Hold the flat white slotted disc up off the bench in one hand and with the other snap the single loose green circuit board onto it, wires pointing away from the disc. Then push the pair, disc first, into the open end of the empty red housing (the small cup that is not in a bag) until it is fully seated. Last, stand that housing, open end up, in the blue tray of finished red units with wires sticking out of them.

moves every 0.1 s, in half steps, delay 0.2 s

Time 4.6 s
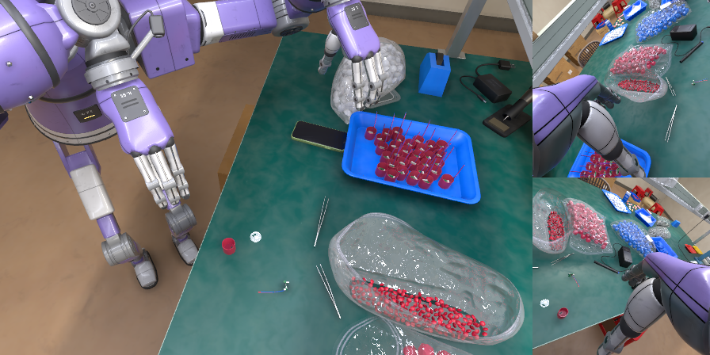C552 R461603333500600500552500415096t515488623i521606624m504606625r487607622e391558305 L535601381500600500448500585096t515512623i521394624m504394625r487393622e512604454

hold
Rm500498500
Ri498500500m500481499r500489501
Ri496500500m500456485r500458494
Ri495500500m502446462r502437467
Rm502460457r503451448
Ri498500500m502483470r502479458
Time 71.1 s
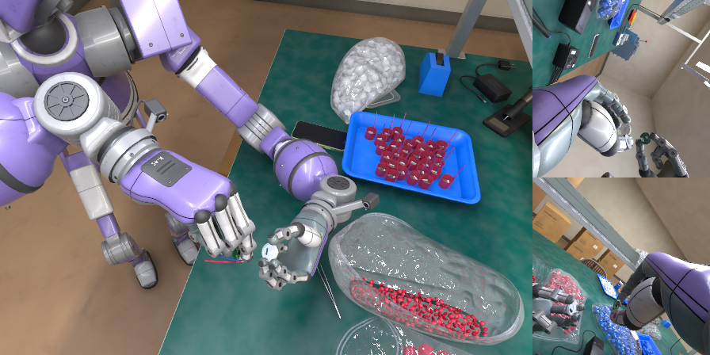C552 R492592294537583458578448466006t515533624i515563625m506545563r490543556e384574295 L501607299441426468516451586016t515471624i524441625m506439625r490457556e497649400

R520524513 L495492497t500485496i499504499m499511495
R513516509 L496494499
R507510504
hold
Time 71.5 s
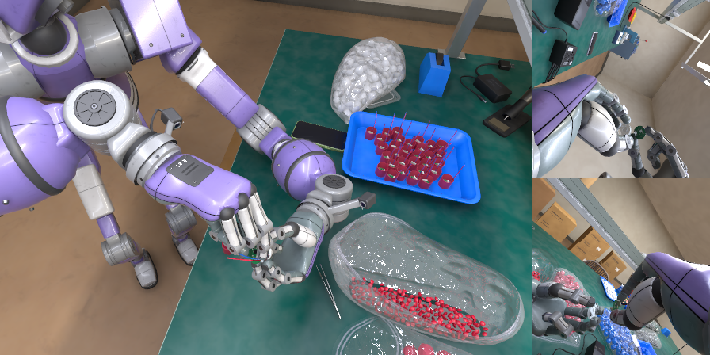C552 R496595296538582458579447467006t515533624i515563625m506545563r490543556e388575296 L500605299441426468516451586016t515471624i524440625m505439625r490457556e497649400

hold
R500500500
hold
R499502502
R497504505500502500500 L499500498
R495508505
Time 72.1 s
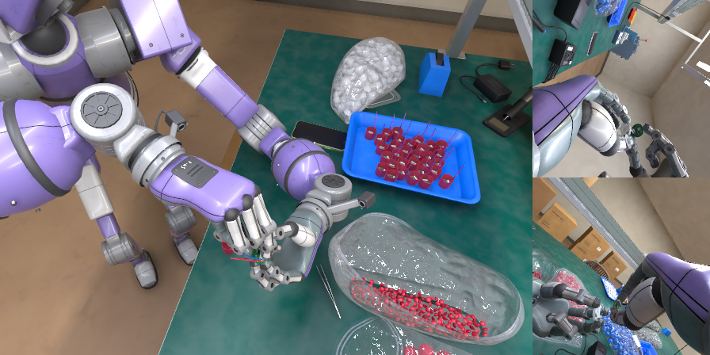C552 R496596296538582458579447467006t515533624i515563625m506545563r490543556e388576296 L500605299441426468516451586016t515471624i524440625m505439625r490457556e497649400

R496510507498504501500
R496512507
R497512511500504500500
R498510509
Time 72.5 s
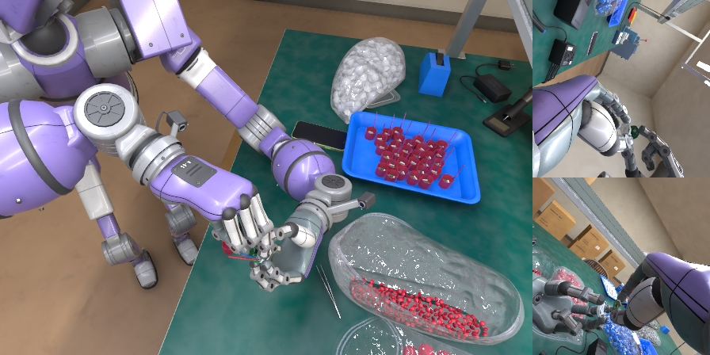C552 R495598297536582456578447466006t515533624i515563625m506545563r490543556e389577296 L500605299441426468516451586016t515471624i524440625m505439625r490457556e497649400

R499508504500502500500
R502506501 Lt499485495i499505498
R502504501
R502502501
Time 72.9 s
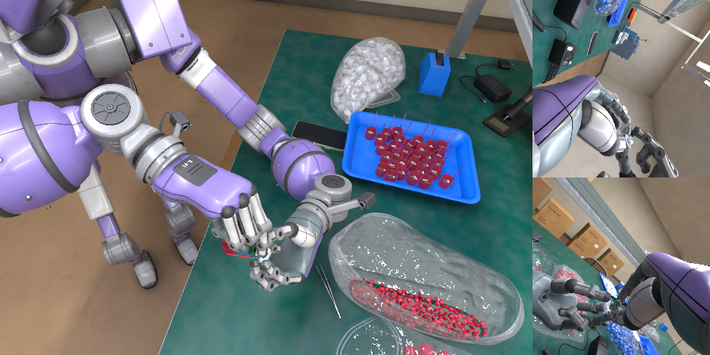C552 R495600299536582456577447465006t515533624i515563625m506545563r490543556e390577296 L500605299441426468516451586016t515471624i524441625m505439625r490457556e497649400

R502502501
R502504501
hold
R502502499
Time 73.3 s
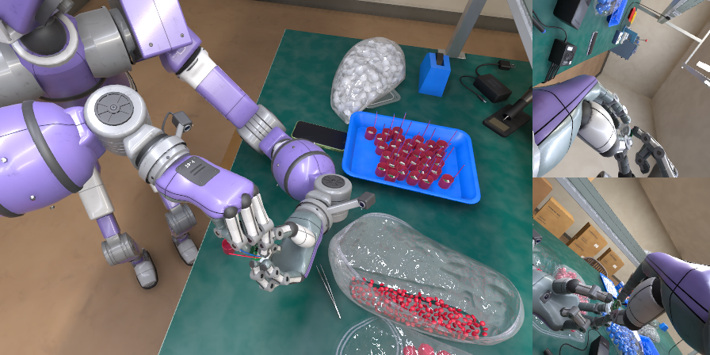C552 R496600299536582456577447465006t515533624i515563625m506545563r490543556e390578297 L500605299441426468516451586016t514471624i524441625m505439625r490457556e497649400

R502502501
hold
R502504501
hold
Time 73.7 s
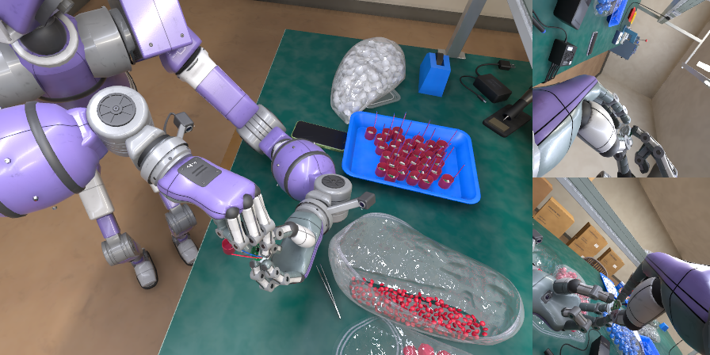C552 R496601299536582456577447465006t515533624i515563625m506545563r490543556e391578297 L500605299441426468516451586016t514471624i524441625m505439625r490457556e497649400

hold
hold
R498498499
hold
R498498499
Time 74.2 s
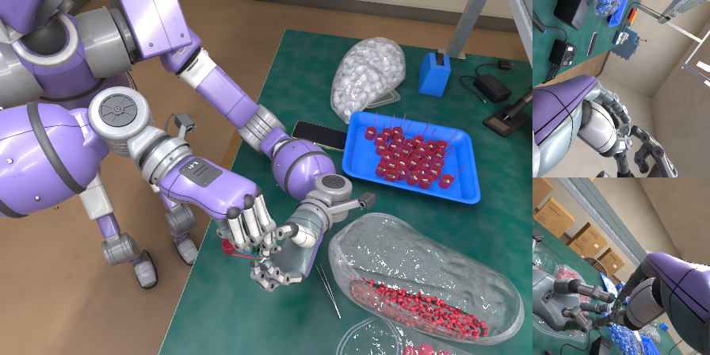C552 R496601299536582456577447465006t515533624i515563625m506545563r490543556e391578297 L500605299441426468516451586016t514471624i524441625m505439625r490457556e497649400

hold
hold
Lt502485496i499504499
R501502498
